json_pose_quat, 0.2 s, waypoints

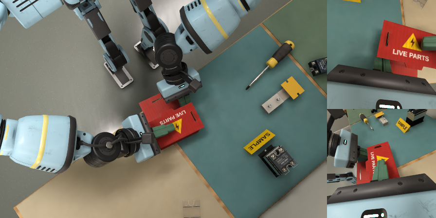R 527 -158 76, 20 79 -57, 97 -24 0, 0. L 513 -77 17, 65 -13 -75, -19 -98 1, 1. Base. Camera 611 -236 894, -16 12 -98, 60 80 0
{"right": {"position": [0.527, -0.158, 0.076], "rotation": [0.285, -0.700, -0.545, -0.364], "gripper": 0.000}, "left": {"position": [0.513, -0.077, 0.017], "rotation": [0.037, 0.932, -0.089, 0.350], "gripper": 0.001}, "base": [0.000, 0.000, 0.000]}

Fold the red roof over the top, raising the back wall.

{"right": {"position": [0.528, -0.158, 0.074], "rotation": [0.284, -0.701, -0.545, -0.362]}, "left": {"position": [0.514, -0.077, 0.017], "rotation": [0.035, 0.933, -0.090, 0.346], "gripper": 0.016}}
